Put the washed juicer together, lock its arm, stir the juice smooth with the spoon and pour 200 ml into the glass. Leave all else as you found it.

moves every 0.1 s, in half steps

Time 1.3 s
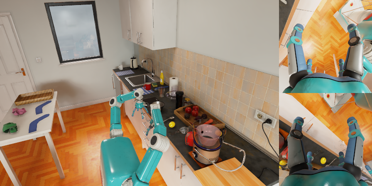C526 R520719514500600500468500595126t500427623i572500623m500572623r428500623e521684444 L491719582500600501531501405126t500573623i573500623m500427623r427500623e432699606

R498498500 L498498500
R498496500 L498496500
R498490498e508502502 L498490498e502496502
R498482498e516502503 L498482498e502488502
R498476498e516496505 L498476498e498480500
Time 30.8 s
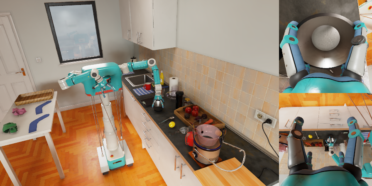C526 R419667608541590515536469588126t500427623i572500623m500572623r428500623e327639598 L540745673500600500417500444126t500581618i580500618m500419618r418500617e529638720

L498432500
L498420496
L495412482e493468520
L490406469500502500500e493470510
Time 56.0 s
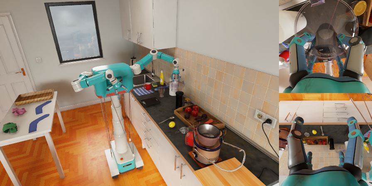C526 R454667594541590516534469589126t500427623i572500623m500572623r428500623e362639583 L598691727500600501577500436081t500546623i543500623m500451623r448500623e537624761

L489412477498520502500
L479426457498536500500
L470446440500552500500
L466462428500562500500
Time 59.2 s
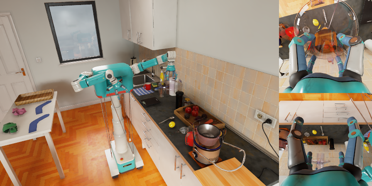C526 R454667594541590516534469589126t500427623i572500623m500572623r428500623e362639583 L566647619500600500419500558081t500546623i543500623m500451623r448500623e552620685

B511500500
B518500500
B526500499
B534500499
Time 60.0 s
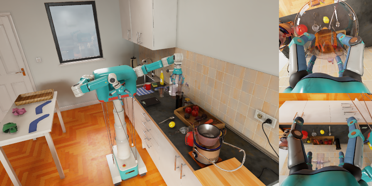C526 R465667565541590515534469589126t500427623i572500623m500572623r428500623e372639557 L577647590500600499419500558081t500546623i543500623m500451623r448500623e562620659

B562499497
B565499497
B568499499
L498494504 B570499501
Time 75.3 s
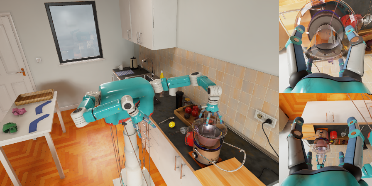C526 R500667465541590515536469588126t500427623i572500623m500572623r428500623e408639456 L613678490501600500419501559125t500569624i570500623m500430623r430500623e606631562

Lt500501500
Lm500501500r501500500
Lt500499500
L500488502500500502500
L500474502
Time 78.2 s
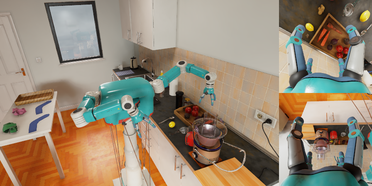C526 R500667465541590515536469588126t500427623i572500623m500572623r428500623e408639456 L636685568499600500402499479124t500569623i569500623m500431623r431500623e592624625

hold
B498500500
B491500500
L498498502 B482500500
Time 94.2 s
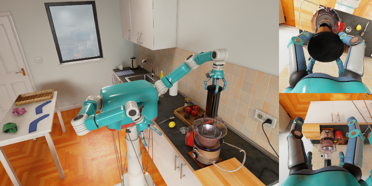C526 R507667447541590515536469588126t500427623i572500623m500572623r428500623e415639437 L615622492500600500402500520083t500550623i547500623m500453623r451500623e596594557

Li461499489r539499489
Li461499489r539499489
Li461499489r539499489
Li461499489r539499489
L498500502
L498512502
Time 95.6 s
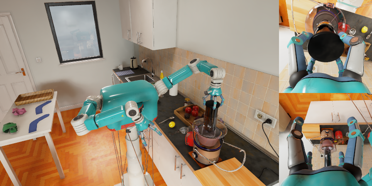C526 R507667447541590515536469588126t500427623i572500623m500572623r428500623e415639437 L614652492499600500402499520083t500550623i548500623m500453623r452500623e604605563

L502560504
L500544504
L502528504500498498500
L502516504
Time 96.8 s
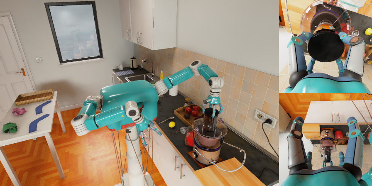C526 R507667447541590515536469588126t500427623i572500623m500572623r428500623e415639437 L614665492500600499402500520083t500550623i548500623m500453623r452500623e607609564

L502502504e504510500
L502504504e506512500
L502504504e506510500
Le504508500
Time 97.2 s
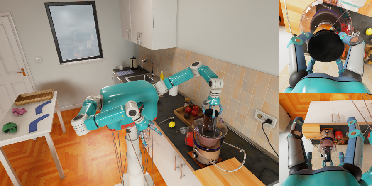C526 R507667447541590515536469588126t500427623i572500623m500572623r428500623e415639437 L614667492500600499402500520083t500550623i548500623m500453623r452500623e608611564

L500498506
hold
L502498504
hold
Lt500480498i466500492m500531493r534500492
Lt500487500i477500499m500529495r523500498
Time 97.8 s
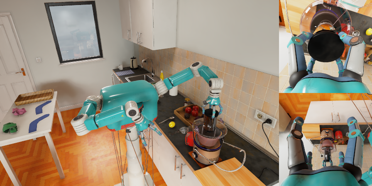C526 R507667447541590515536469588126t500427623i572500623m500572623r428500623e415639437 L614667492500600499402500520083t500550623i548500623m500453623r452500623e608612564

Lt500498503i503500503m500510503r495500503
Lt500514502i530500497m500488503r470500497
Lt500519500i544500487m500480501r456500487
Li536500487m500475497
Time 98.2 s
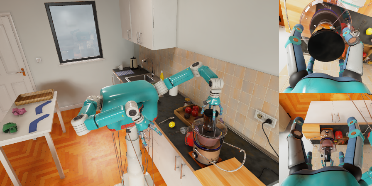C526 R507667447541590515536469588126t500427623i572500623m500572623r428500623e415639437 L615667492500600500402500520112t500565625i580500619m500440626r419500619e608612564

Lt500509498i522500487m500483497r479500488
Lt500506499i511500492r491500493
Lt500505499i506500495r495500496
L498494502t500497500m500504500
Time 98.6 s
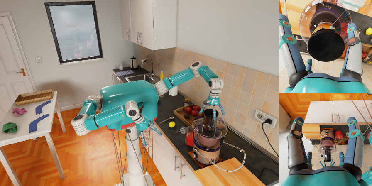C526 R507667447541590515536469588126t500427623i572500623m500572623r428500623e415639437 L615667492500600500402500520126t500574623i595500609m500427623r405500610e608612564

L498480502t500487500i501500499m500512500
L498462502500498500500
L498444508500488500500t500491499m500510499
L501436514500472500500t500494499m500510499
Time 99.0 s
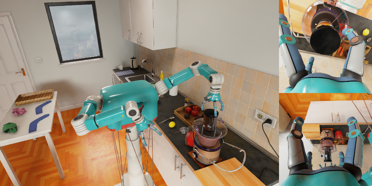C526 R507667447541590515536469588126t500427623i572500623m500572623r428500623e415639437 L615658493500600500401500513104t500559624i596500608m500441623r404500609e607610564

L507454524500454500500t500494500m500511500
L510476529500442500500t500494500m500512500
L512488533500436500500t500494500m500512500
L510488533500436500500t500493500m500512500e500504528
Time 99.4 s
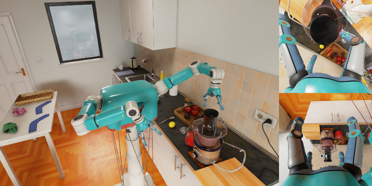C526 R507667447541590515536469588126t500427623i572500623m500572623r428500623e415639437 L617653499500600499405500469083t500552623i596500608m500455623r404500609e607611569

L510486531502436500500t500492500m500512500
L510486531502436500500t500492500m500512500
L512490531500436500500t500492500m500511500
L514492531500436500500t500491500m500505500
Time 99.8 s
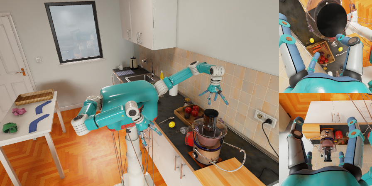C526 R507667447541590515536469588126t500427623i572500623m500572623r428500623e415639437 L619651505500600499431500428060t500542623i596500608m500468623r404500609e608613574

L516494527500434500500t500488500m500504500
L517498523502434500500t500488500
L523502519502436500500t500494498i499500501m500511497r501500501
L527506514500436500500t500497500i500500501m500501500r500500499
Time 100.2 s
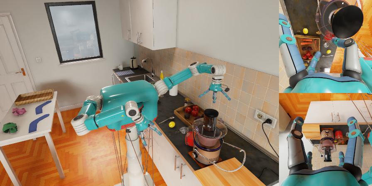C526 R507667447541590515536469588126t500427623i572500623m500572623r428500623e415639437 L624651510500600500473500404042t500530623i596500608m500474622r404500609e608615577

L529510512500436500500t500498500
L529512514500436500500
L527512514500436500500t500499500r497500497
L527510512500436500500i501500499r497500497
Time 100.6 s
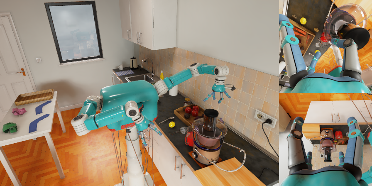C526 R507667447541590515536469588126t500427623i572500623m500572623r428500623e415639437 L630654512500600500522500402043t500529623i595500610m500471623r406500611e609617579

L529510512502436500500
L529510512502434500500i502500498r497500497
L529510512500434500500
L527510512500438500500
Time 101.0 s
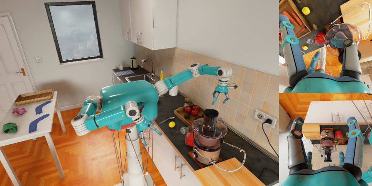C526 R507667447541590515536469588126t500427623i572500623m500572623r428500623e415639437 L637657515500600500566500425044t500529623i595500610m500471623r407500611e609619579

L523508511500452500500
L514506507500466500500
L506502504500482500500
hold
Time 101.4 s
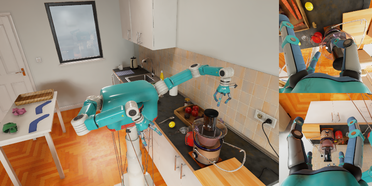C526 R507667447541590515536469588126t500427623i572500623m500572623r428500623e415639437 L640659516500600500581500441044t500529623i595500610m500471623r407500611e610619579

hold
B501500500
B507500499
B518500496
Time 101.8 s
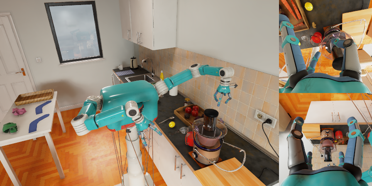C526 R508667446541590515536469588126t500427623i572500623m500572623r428500623e416639436 L640658515500600500581500441044t500529623i595500610m500471623r407500611e610619578

B531500492
B542499488
B551499486
B557499486
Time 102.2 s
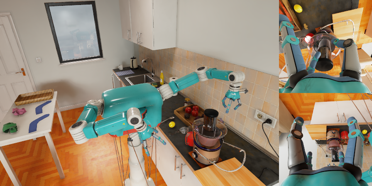C526 R511667425542590514538469587126t500427623i572500623m500572623r428500623e419639421 L646659489500600500579500438044t500529623i595500610m500471623r407500611e617619558

B561499485
B561498487
B558498490
B552498494
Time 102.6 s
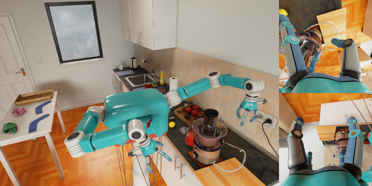C526 R515668398542590512543469585126t500427623i572500623m500572623r428500623e422639399 L652659456500600501575501434044t500529623i595500610m500471623r407500611e627619526

B543497497
B531497500
B518497506
hold
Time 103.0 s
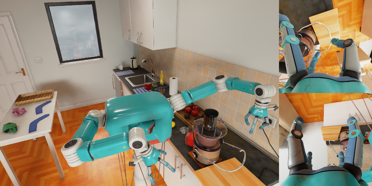C526 R516668387542590511544469584126t500427623i572500623m500572623r428500623e423639387 L655659442500600501574501433044t500529623i595500610m500471623r407500611e631619509

hold
hold
hold
L500498496
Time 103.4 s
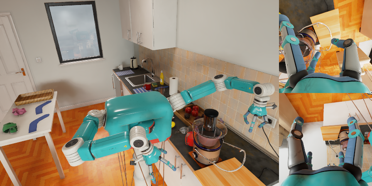C526 R517667388542590511543469585126t500427623i572500623m500572623r428500623e425639386 L655659444500600500575500434044t500529623i595500610m500471623r407500611e631619510

hold
hold
hold
hold
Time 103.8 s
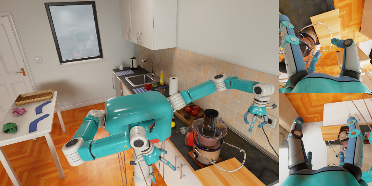C526 R517667388542590511543469585126t500427623i572500623m500572623r428500623e425639386 L655659445500600500575500434044t500529623i595500610m500471623r407500611e631619511

hold
L500522500 B500500500
L500548502
L502576502
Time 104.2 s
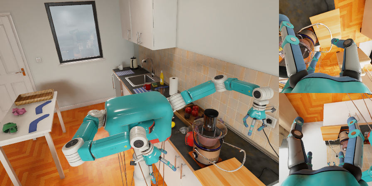C526 R517667388542590511543469585126t500427623i572500623m500572623r428500623e425639386 L655666445500600500575500434044t500529623i595500610m500471623r407500611e631621511

L502596498
L502604498
L502606498
L502606498
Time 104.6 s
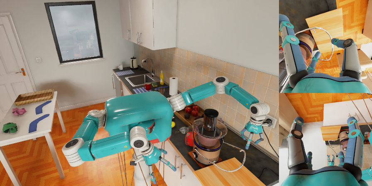C526 R517667388542590511543469585126t500427623i572500623m500572623r428500623e425639386 L655690444499600500575501434044t500529623i595500610m500471623r407500611e632624511

L500602500500500498500e507516484
L500582500
L500558500
L500528500
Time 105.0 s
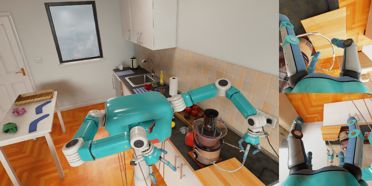C526 R517667388542590511543469585126t500427623i572500623m500572623r428500623e425639386 L655706444500600501575500433044t500529623i595500610m500471623r407500611e633626507

hold
hold
hold
hold
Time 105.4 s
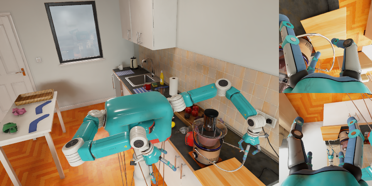C526 R517667388542590511543469585126t500427623i572500623m500572623r428500623e425639386 L655706444500600500575500434044t500529623i595500610m500471623r407500611e633627507

L498512502t500496500m500504500r497500497
L496530504t500495500m500505500
L494552506498498500500t500495500m500505500
L492568506t500495500m500505500
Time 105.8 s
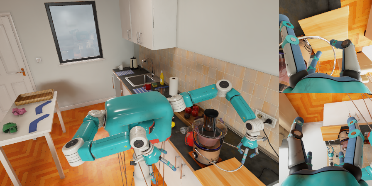C526 R517667388542590511543469585126t500427623i572500623m500572623r428500623e425639386 L654715444500600500575500434034t500524623i595500610m500476623r407500611e634628505

L494570506t500496499i501500499m500506498r497500498
L496562504t500489495i499500500m500517493r499500499
L498544502t500497499i502500499m500505498r497500498
L500528502t500492497i500500499m500511495r501500500
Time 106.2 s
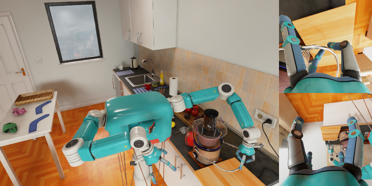C526 R517667388542590511543469585126t500427623i572500623m500572623r428500623e425639386 L654728445500600500575500434016t500516621i593500611m500486620r405500609e635631500

L500512502t500505503i503500497m500493504r498500498
L500502502
hold
hold
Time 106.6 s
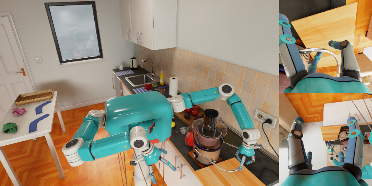C526 R517667388542590511543469585126t500427623i572500623m500572623r428500623e425639386 L654729445500600499575500434026t500520623i595500609m500481623r406500611e635631499

Lr497500497
Lm500499500r497500497
Lt500495500m500505500r498500498
hold
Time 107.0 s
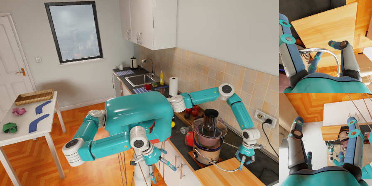C526 R517667388542590511543469585126t500427623i572500623m500572623r428500623e425639386 L654729445500600499575500434023t500518623i596500609m500482623r406500611e635631499

Lt500495500m500505500
Lt500495500m500506500
Lt500495500m500506500
Lt500495500m500506500
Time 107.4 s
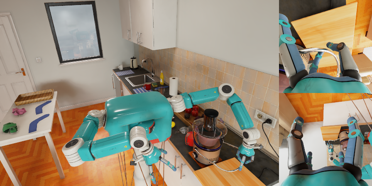C526 R517667388542590511543469585126t500427623i572500623m500572623r428500623e425639386 L654729445500600499575500434010t500512623i596500609m500488624r406500611e635631499

Lt500495500m500506500
Lt500495500m500506500
Lt500495500m500506500
Lt500495500m500505499
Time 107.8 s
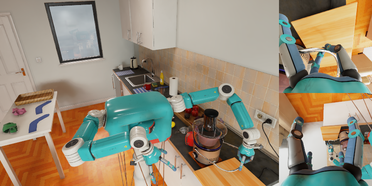C526 R517667388542590511543469585126t500427623i572500623m500572623r428500623e425639386 L654729445500600499575500434000t500506624i596500609m500494624r406500611e635631499

L498488504t500494497m500510495r498500498
L496470508t500487491i497500503m500520486r501500500
L493448514t500486490i495500504m500520486r504500503
L489424523502500500500t500479484i495500504m500526478r504500503
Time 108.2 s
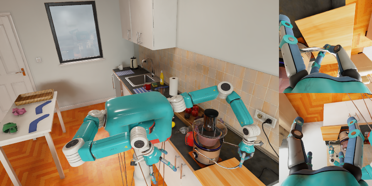C526 R517667388542590511543469585126t500427623i572500623m500572623r428500623e425639386 L653722447500600500575500434000t500505623i592500612m500499622r411500615e635630504

L486412531t500478484i495500504m500526477r503500502
L484412539i495500504m500527476r502500501
L483416545500502500500i494500504
L481420549i494500504r499500499
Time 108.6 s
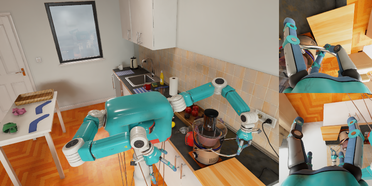C526 R517667388542590511543469585126t500427623i572500623m500572623r428500623e425639386 L650704454500600500575500434000t500506623i586500616m500499621r416500618e632629519

L477424555i494500504
L476430562i494500503
L474436568i495500503
L472440572r501500501
